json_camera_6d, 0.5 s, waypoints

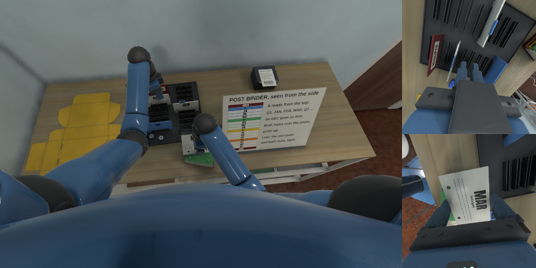R -19 40 808, -14 32 94, -14 -94 31, 89. L -193 -183 856, 13 41 90, 33 84 -43, 15. Base. Head 0 66. Camera 855, 0 -41 -91
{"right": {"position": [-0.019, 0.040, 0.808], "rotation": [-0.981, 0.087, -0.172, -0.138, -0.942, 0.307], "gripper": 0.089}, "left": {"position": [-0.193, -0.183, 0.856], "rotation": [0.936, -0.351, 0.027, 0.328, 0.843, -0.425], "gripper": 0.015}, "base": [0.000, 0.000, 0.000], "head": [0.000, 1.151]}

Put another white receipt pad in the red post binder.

{"right": {"position": [-0.015, 0.043, 0.811], "rotation": [-0.987, -0.149, 0.065, 0.163, -0.901, 0.403], "gripper": 0.079}, "left": {"position": [-0.210, -0.213, 0.884], "rotation": [0.990, -0.129, 0.056, 0.140, 0.903, -0.407], "gripper": 0.015}, "base": [0.000, 0.000, 0.000], "head": [0.000, 1.151]}
